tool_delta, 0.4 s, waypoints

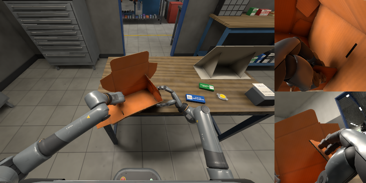R 131 494 393, -96 21 19, 3 -60 80, 85, tips 17 -4 123, 28 99 124, 6 96 125, -17 98 121. L -123 553 394, -18 88 44, -91 2 -42, 0, tips 14 -41 123, 24 -54 126, 6 -54 123, -14 -42 56. Base. Head 0 49. Camera 1391, 0 75 66, 100 0 0

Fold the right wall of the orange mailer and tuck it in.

R525467503489490503498t500500500i500496501m500501500r500500500 L502501504499501500500t509462478i498524488m500517491r500500500 B500500500
